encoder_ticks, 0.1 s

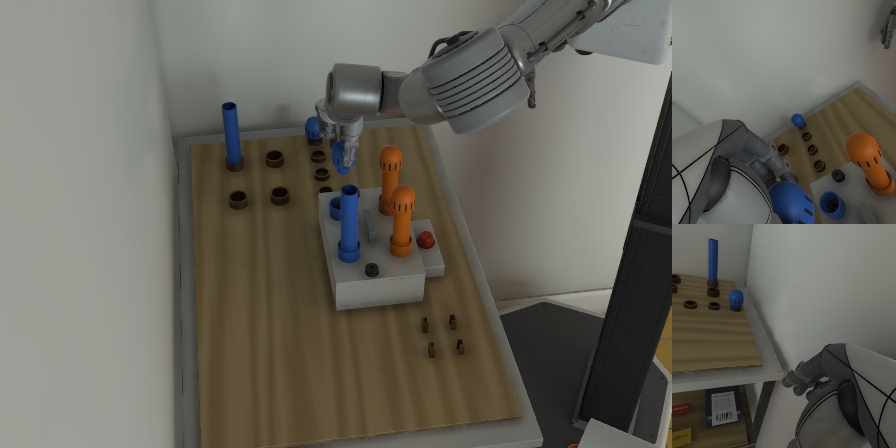R joints -42 19 -27 131 -4 -44 35, 275 -204 900, 5 33 -94, 99 -11 1, 104, tips 9 -10 133, 25 112 135, 7 113 135, -11 113 131. L joints 38 97 -76 136 55 -20 14, 441 335 1082, 0 0 -100, -62 78 0, 34, tips 14 -25 134, 26 -75 136, 6 -75 135, -12 -47 60. Torso joints 938. Base. Camera -49 1510 2079, 29 -68 -68, -92 -39 -1
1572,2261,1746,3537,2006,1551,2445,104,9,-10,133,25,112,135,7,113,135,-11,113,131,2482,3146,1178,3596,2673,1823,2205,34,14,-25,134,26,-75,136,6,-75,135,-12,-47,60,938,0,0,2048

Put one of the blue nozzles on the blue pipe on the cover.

1572,2261,1746,3537,2005,1549,2445,104,9,-10,133,25,112,135,7,113,135,-11,113,131,2457,3233,1179,3620,2686,1873,2218,19,16,-54,125,24,-59,131,6,-62,130,-11,-46,60,938,0,0,2048
